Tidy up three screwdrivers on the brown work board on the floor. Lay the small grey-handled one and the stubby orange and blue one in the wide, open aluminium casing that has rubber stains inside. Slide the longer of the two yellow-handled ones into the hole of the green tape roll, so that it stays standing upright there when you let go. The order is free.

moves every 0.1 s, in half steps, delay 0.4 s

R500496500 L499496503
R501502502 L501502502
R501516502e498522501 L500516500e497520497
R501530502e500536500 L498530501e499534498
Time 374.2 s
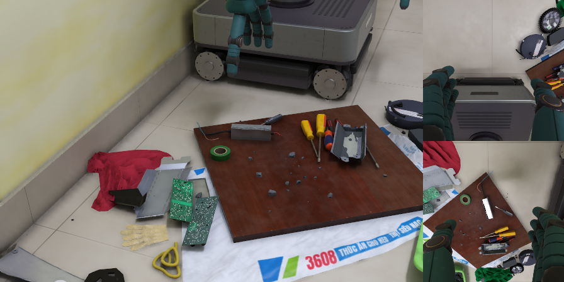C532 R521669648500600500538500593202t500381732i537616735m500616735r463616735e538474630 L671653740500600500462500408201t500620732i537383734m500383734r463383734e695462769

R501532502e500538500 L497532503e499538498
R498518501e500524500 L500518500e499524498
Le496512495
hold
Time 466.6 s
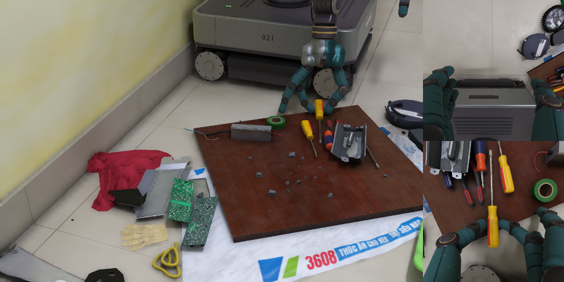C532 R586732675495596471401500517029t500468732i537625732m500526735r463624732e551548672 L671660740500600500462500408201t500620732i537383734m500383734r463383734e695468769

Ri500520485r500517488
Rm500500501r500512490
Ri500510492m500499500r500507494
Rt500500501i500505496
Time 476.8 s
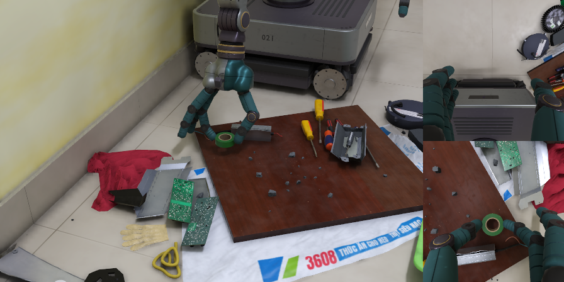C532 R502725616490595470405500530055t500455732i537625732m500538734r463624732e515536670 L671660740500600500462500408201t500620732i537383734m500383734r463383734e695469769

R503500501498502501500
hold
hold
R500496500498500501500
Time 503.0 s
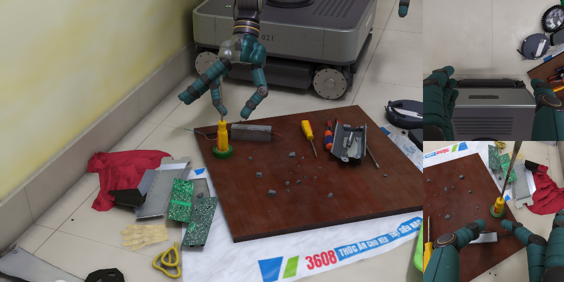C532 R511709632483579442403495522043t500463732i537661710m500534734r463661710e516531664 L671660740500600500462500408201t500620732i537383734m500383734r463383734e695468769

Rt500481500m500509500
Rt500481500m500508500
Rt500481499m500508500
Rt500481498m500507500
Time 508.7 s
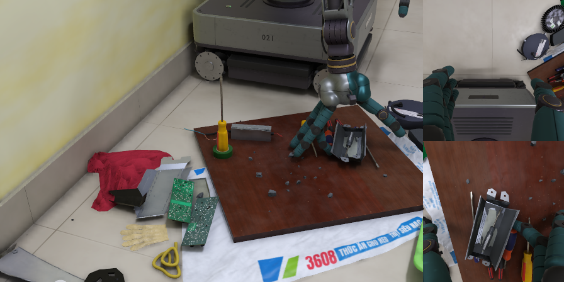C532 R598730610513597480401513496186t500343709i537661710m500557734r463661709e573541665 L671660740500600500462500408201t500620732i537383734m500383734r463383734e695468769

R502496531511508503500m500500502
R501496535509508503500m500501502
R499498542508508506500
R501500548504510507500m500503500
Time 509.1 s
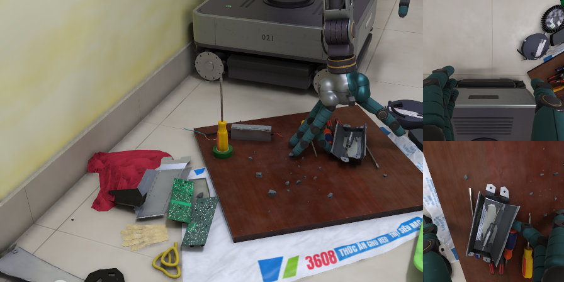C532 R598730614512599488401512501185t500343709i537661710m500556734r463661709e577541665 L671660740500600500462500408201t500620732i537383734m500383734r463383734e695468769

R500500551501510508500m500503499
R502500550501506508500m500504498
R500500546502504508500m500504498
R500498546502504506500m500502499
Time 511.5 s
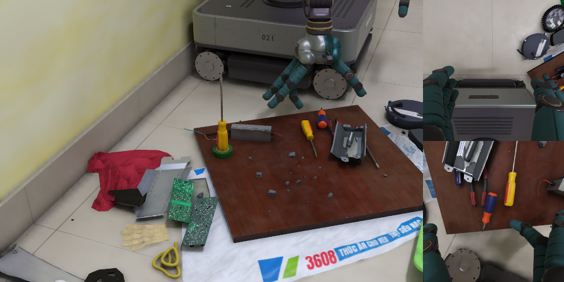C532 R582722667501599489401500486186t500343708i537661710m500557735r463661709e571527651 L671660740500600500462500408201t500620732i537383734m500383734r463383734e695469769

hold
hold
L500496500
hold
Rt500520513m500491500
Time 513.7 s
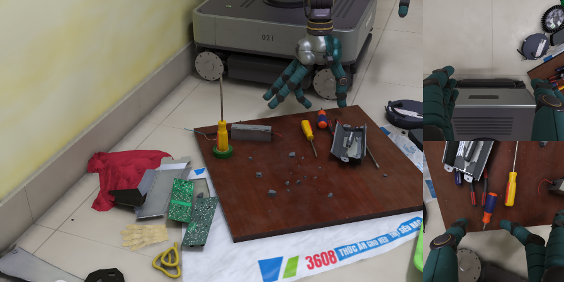C532 R582722667501599490401500486084t500416742i537661710m500529734r463661709e572527651 L671660740500600500462500408201t500620732i537383734m500383734r463383734e695468769

R502496499500502500500t500511499
R500498500t500510498
R502498499498502501500t500509498
Rt500508498
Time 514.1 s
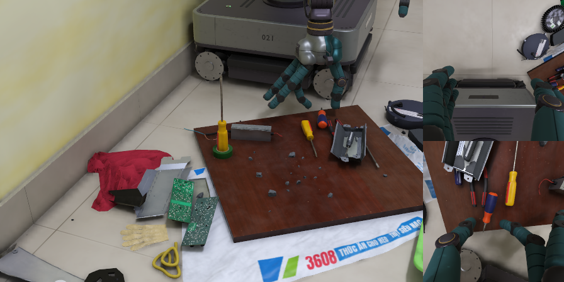C532 R582722667501599490401500487064t500437743i537661710m500529734r463661709e572527651 L671660740500600500462500408201t500620732i537383734m500383734r463383734e695468769

R502498499500502500500t500508497
Rt500508497
R500498500500502500500t500508497
R501498502499504498500t500508497
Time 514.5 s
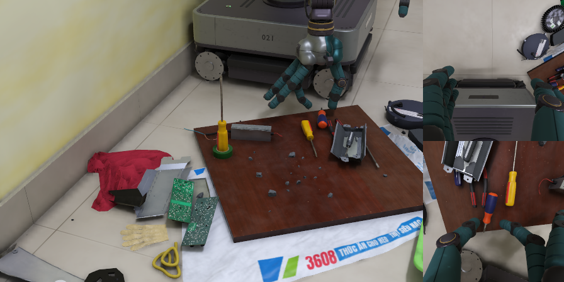C532 R583722667501599489401499488052t500449741i537661710m500529734r463661709e573528652 L671660740500600500462500408201t500620732i537383734m500383734r463383734e695468769

R503498501t500508496
Rt500508496
R502496499500502500500t500508496
R502498499t500507497
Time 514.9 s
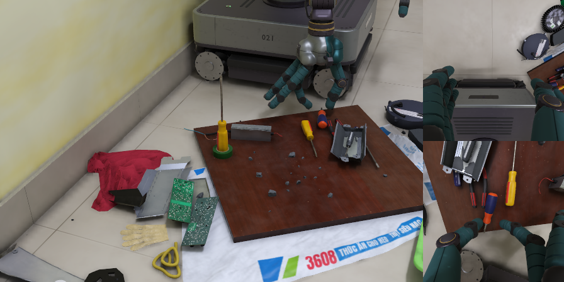C532 R583723667501599490400500490043t500457738i537661710m500529734r463661709e572528652 L671660740500600500462500408201t500620732i537383734m500383734r463383734e695468769

hold
R500498500500502500500
Rt500501499
R503498501498502501500
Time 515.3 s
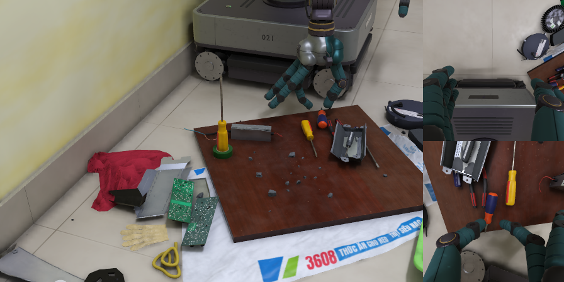C532 R583723667501599490400500492033t500467733i537661710m500529734r463661709e572528652 L671660740500600500462500408201t500620732i537383734m500383734r463383734e695468769

R503498501498502501500
R502498499500502500500
R499496498500502500500
R500496500500502500500
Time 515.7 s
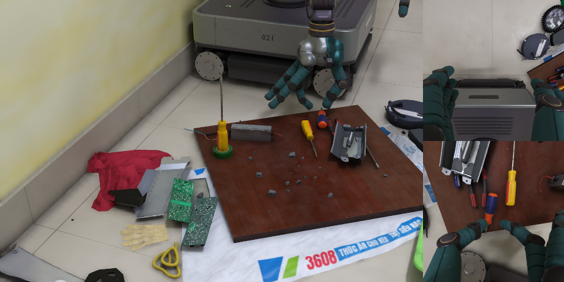C532 R584723667501599490400500493032t500469732i537660710m500529734r463661709e572528652 L671660740500600500462500408201t500620732i537383734m500383734r463383734e695468769

R503498501
R503498501500502500500
hold
R500498500500502500500
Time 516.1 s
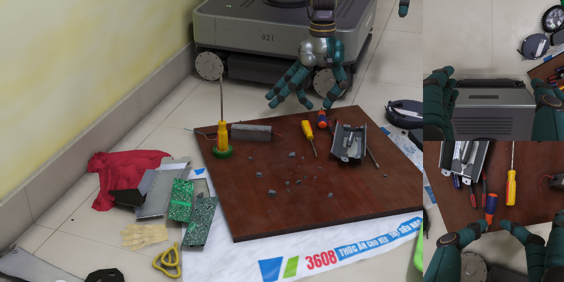C532 R584723667500599490400500495032t500469732i537660710m500529734r463661709e572528652 L671660740500600500462500408201t500620732i537383734m500383734r463383734e695468769

hold
R502498499500502500500
hold
R502498499500502500500
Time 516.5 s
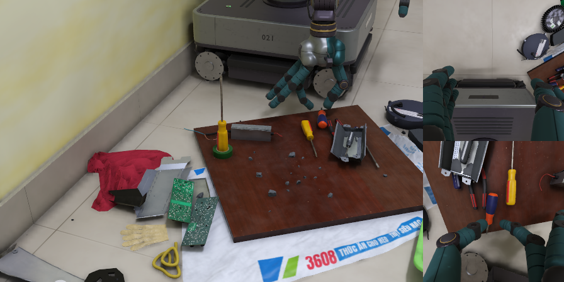C532 R584724667500599490400500496032t500469732i537660710m500529734r463661709e573529653 L671660740500600500462500408201t500620732i537383734m500383734r463383734e695468769

hold
R503496501497502499500
hold
R500498500500502500500
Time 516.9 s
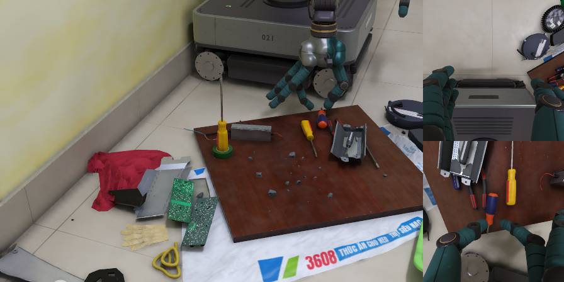C532 R584724667500600490400500498032t500469732i537660710m500529734r463661709e573529653 L671660740500600500462500408201t500620732i537383734m500383734r463383734e695468769

hold
R500498500500502500500
R502498499
R502498499500502500500
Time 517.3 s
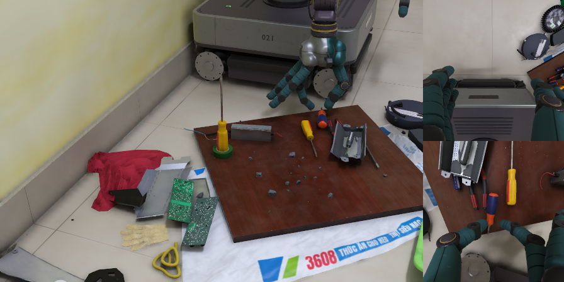C532 R585724667500599490400500499032t500469732i537660710m500529734r463661709e573529653 L671660740500600500462500408201t500620732i537383734m500383734r463383734e695468769

R500498500500504500500
R501498502
hold
R503496501500502500500
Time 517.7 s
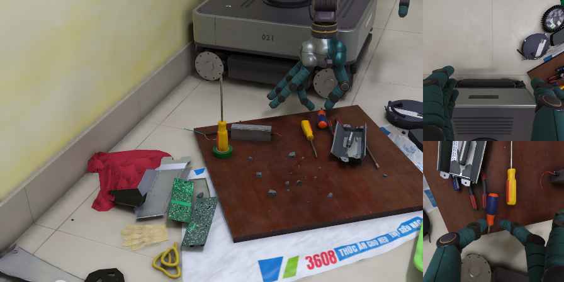C532 R585724667500599490400500500032t500469732i537660710m500529734r463661709e573529653 L671660740500600500462500408201t500620732i537383734m500383734r463383734e695468769

R502498499
R502498499500502500500
hold
R501496502498502501500
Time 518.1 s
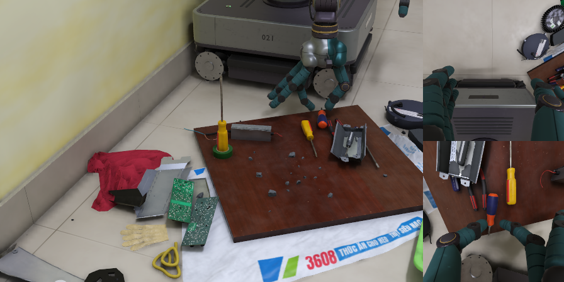C532 R585724667500599490400500503032t500469732i537660710m500529734r463661709e573529653 L671660740500600500462500408201t500620732i537383734m500383734r463383734e695468769

R501498502
R503498501499502498500
R502498499
R500498500500502500500
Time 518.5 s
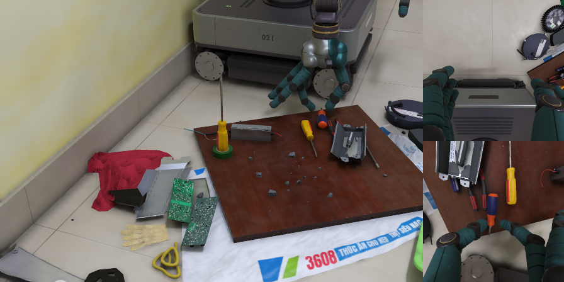C532 R586725667499599490400500504032t500469732i537660710m500529734r463661709e573530654 L671660740500600500462500408201t500620732i537383734m500383734r463383734e695468769

hold
R502498499500502500500
hold
R500498500500502500500
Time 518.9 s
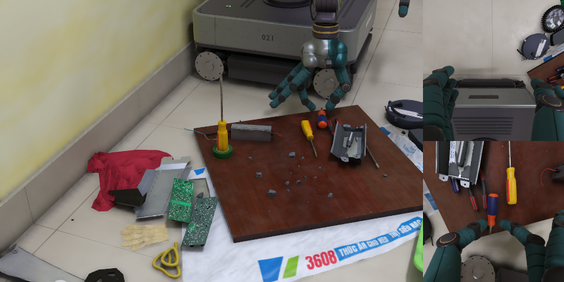C532 R586725667499599490400500505032t500469732i537660710m500529734r463661709e573530654 L671660740500600500462500408201t500620732i537383734m500383734r463383734e695468769

R501498502500502500500
R503498501500502500500
R502496499500502500500
R502496499
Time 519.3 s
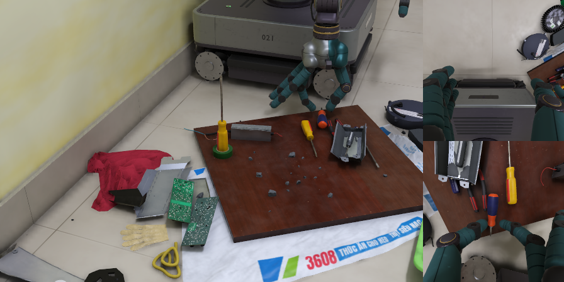C532 R586725667499599490400500507032t500469732i537660710m500529734r463661709e573530654 L671660740500600500462500408201t500620732i537383734m500383734r463383734e695468769

R502498499500502500500
hold
R500498500498502501500
hold
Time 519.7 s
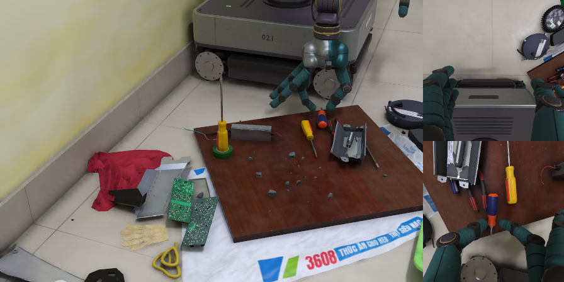C532 R586725667499599490400500508032t500469732i537660710m500529734r463661709e574530654 L671660740500600500462500408201t500620732i537383734m500383734r463383734e695468769

R503498501499502498500
hold
R502498499500502500500
R502498499500504500500
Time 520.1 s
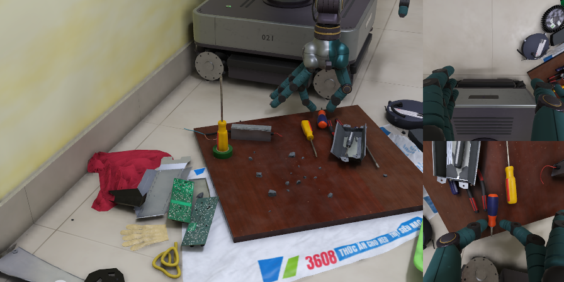C532 R587726667499599490400500509032t500469732i537660710m500529734r463661709e574531655 L671660740500600500462500408201t500620732i537383734m500383734r463383734e695468769

hold
hold
R500496500500502500500
R500498500
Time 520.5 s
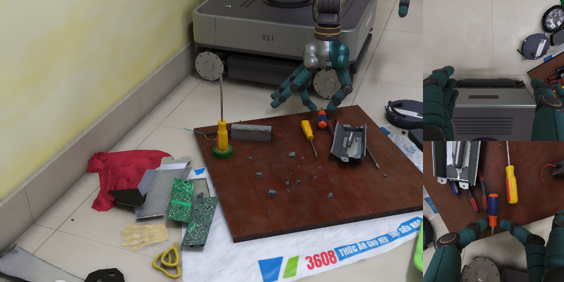C532 R587726667499599490401500512032t500469732i537660710m500529734r463661709e574531655 L671660740500600500462500408201t500620732i537383734m500383734r463383734e695468769

R503498501500502500500
R503500501
R502504499498504501500
R502510499
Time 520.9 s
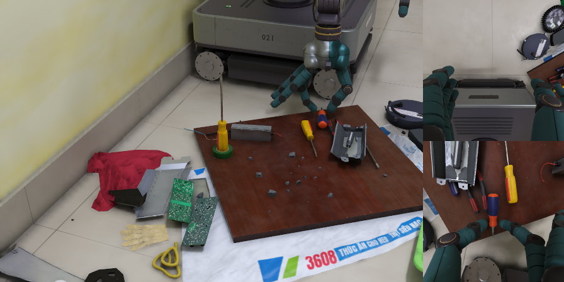C532 R587726667499599490401500513032t500469732i537660710m500529734r463661709e574531655 L671660740500600500462500408201t500620732i537383734m500383734r463383734e695468769

R502514499
R500514500
R501514502
R500514500
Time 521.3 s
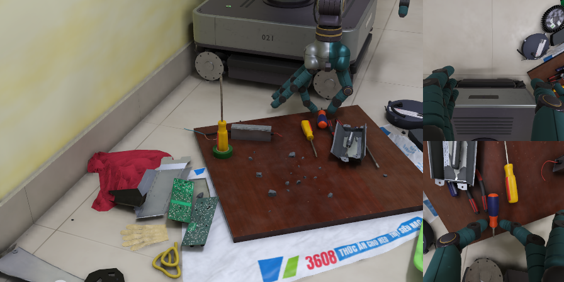C532 R588729667498599490401500515032t500469732i537660710m500529734r463661709e574533656 L671660740500600500462500408201t500620732i537383734m500383734r463383734e695468769

R500508500
hold
Rt500498501
Rt500498502m500499501
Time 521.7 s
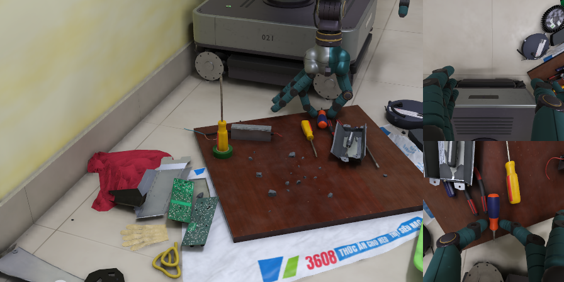C532 R588732667499599490401500515031t500470731i537660710m500529734r463661709e575536660 L671660740500600500462500408201t500620732i537383734m500383734r463383734e695468769

Rt500501500i500504496m500498500r500503497
R498500501t500504500m500495500
R498498501t500505500m500494500
hold
Rt500504500m500495500
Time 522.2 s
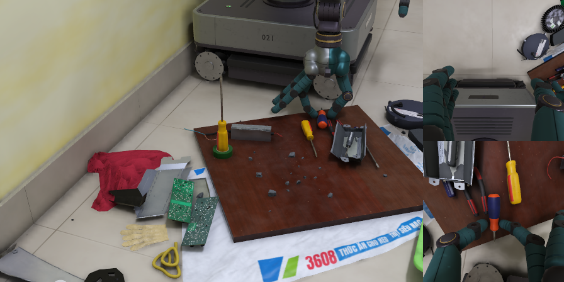C532 R588732667499599490401500515030t500470732i537660710m500528735r463661709e575536660 L671660740500600500462500408201t500620732i537383734m500383734r463383734e695468769

Rt500501500i500505496m500497499
Rt500506498i500501499m500490496r500500499
Rt500510496i500496503m500483493r500495504
Rt500512495i500489509m500482492r500491507
Ri500490508m500482493r500491507
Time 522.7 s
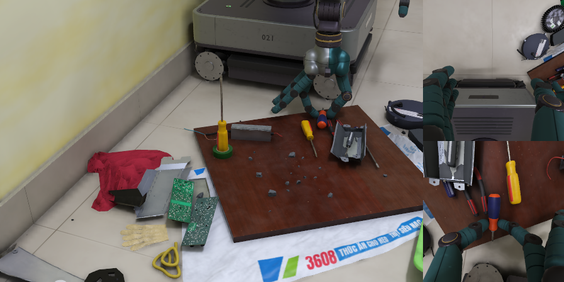C532 R588732667499599490401500515022t500473732i537659711m500524735r463660710e575536660 L671660740500600500462500408201t500620732i537383734m500383734r463383734e695468769

R499496503i500490508r500493505
R499488503i500490507r500497502
R500474500i500489507r500498501
R500456500
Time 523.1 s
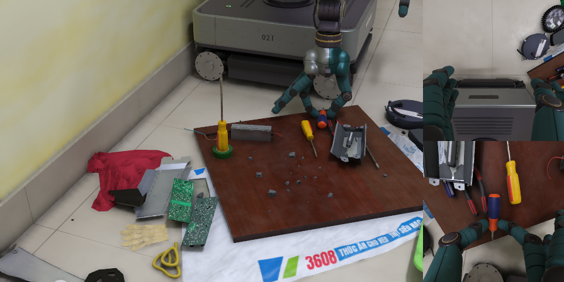C532 R588732667499599490401500515019t500474731i537653716m500522734r463647721e575536660 L671660740500600500462500408201t500620732i537383734m500383734r463383734e695468769

R501442497i500493504
R503430484502502499500i500492504r500504497e506440454
R508426466
R515448436506504500500i500493503
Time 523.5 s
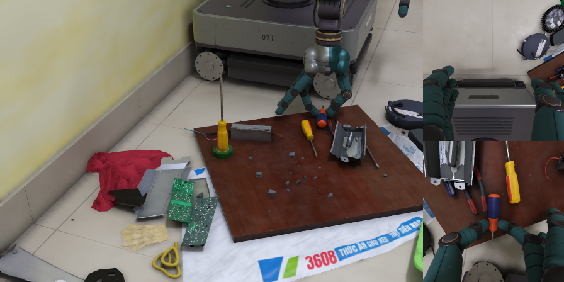C532 R588729667499599489401500515019t500474731i537642724m500522734r463639726e574532656 L671660740500600500462500408201t500620732i537383734m500383734r463383734e695468769

R521478415508506499500i500493503r500506496
R526492401508506499500i500493503
R528492400506504500500i500494503
R528492400504504501500
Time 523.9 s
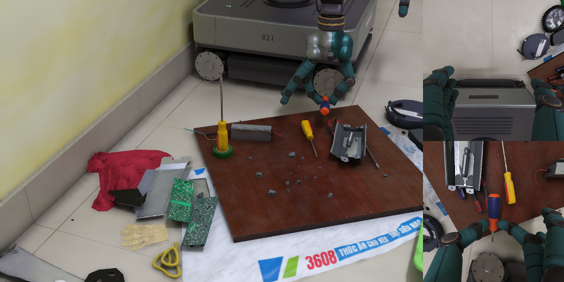C532 R589714662499599490401501516019t500474731i537633728m500522734r463636728e575519646 L671660740500600500462500408201t500620732i537383734m500383734r463383734e695468769

R527492403504504501500
R527492409503504501500
R524492419501504502500
R518494439498502501500
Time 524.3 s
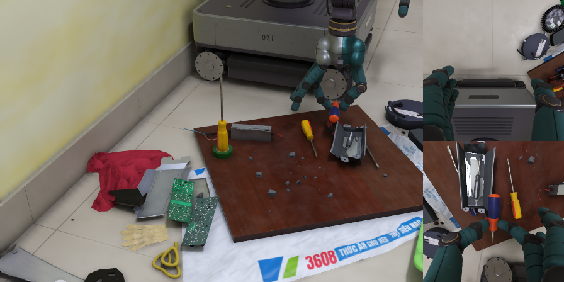C532 R595713641500600496402501521019t500474731i537626732m500522734r463636728e588515647 L671660740500600500462500408201t500620732i537383734m500383734r463383734e695468769

R514494458496500501500
R504496480
hold
R497498503
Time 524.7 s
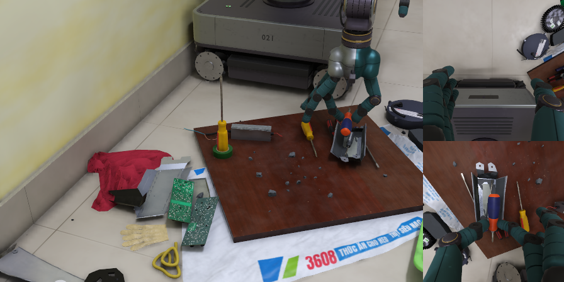C532 R601713621501600502403501525019t500474731i537624732m500522734r463637728e600519654 L671660740500600500462500408201t500620732i537383734m500383734r463383734e695468769

hold
R498496501
hold
R497506503
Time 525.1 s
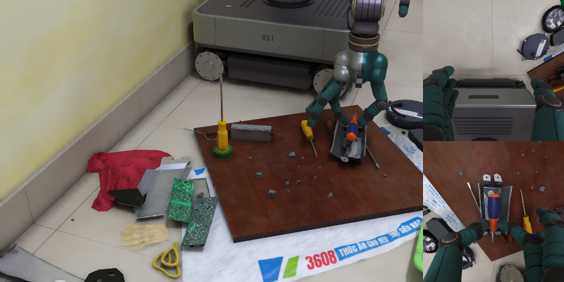C532 R602713619500600501403500525019t500474731i537624732m500522734r463637728e602520655 L671660740500600500462500408201t500620732i537383734m500383734r463383734e695468769

R496524506
R494536508
R496536508
R499530504
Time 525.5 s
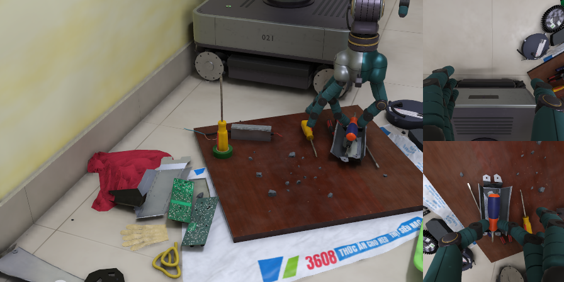C532 R602713619500600500403500525019t500474731i537624732m500522734r463637728e602521656 L671660740500600500462500408201t500620732i537383734m500383734r463383734e695468769

R500522500
R500512500
hold
hold
